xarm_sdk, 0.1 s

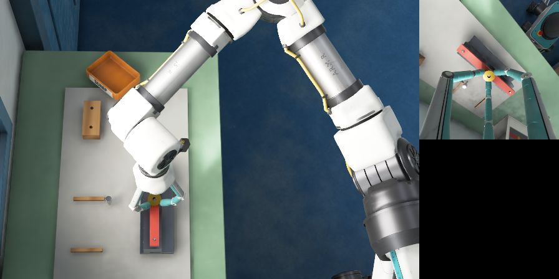R 471 -311 96, 0 0 -100, -8 100 0, 24, tips 0 -18 198, 15 10 199, -17 8 199. Base. Camera 540 180 1544, -13 -39 -91, -98 18 7
arm.set_servo_cartesian([470.6, -311.2, 96.3, 179.8, 0.0, -175.4])
arm.set_gripper_position(114)
arm.move_thumb(0.0, -18.3, 198.1)
arm.move_index(14.8, 10.2, 198.9)
arm.move_middle(-16.5, 7.8, 199.0)
base.move(0.0, 0.0, 0.0)

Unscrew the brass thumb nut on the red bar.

arm.set_servo_cartesian([470.8, -311.9, 97.0, 180.0, 0.1, -141.0])
arm.set_gripper_position(42)
arm.move_thumb(0.0, -2.3, 193.1)
arm.move_index(-6.3, -4.9, 189.9)
arm.move_middle(8.4, -3.2, 189.1)
base.move(0.0, 0.2, 0.0)
